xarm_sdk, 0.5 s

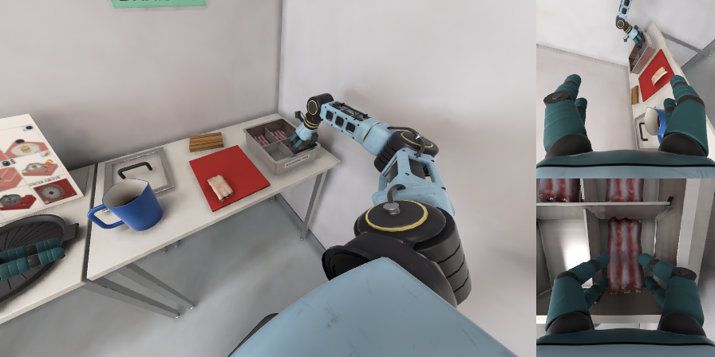R 516 -586 63, 30 -5 -95, -17 -99 0, 36, tips 19 -28 130, 19 24 130, -19 34 131, -19 -33 131. L 417 107 341, 23 -95 -22, -34 13 -93, 112, tips 19 66 131, 19 -66 131, -19 -66 131, -19 66 131. Base. Camera 114 -54 534, 52 -45 -72, -65 -76 0
right.set_servo_cartesian([515.8, -586.2, 63.1, 179.9, -18.0, -9.9])
right.set_gripper_position(273)
right.move_thumb(18.6, -27.9, 130.4)
right.move_index(18.6, 24.2, 130.1)
right.move_middle(-18.6, 34.0, 131.1)
right.move_ring(-18.6, -33.3, 131.0)
left.set_servo_cartesian([416.6, 106.6, 341.1, -103.3, -16.9, -162.2])
left.set_gripper_position(850)
left.move_thumb(18.6, 66.1, 131.0)
left.move_index(18.6, -66.2, 131.0)
left.move_middle(-18.6, -66.1, 131.0)
left.move_ring(-18.6, 66.2, 131.2)
base.move(0.0, 0.0, 0.0)

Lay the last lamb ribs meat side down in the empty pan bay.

right.set_servo_cartesian([516.1, -585.7, 111.4, 179.8, -18.0, -9.9])
right.set_gripper_position(498)
right.move_thumb(18.6, -40.5, 131.1)
right.move_index(18.6, 40.6, 131.1)
right.move_middle(-18.6, 41.1, 131.1)
right.move_ring(-18.6, -41.3, 131.0)
left.move_ring(-18.6, 66.4, 130.6)
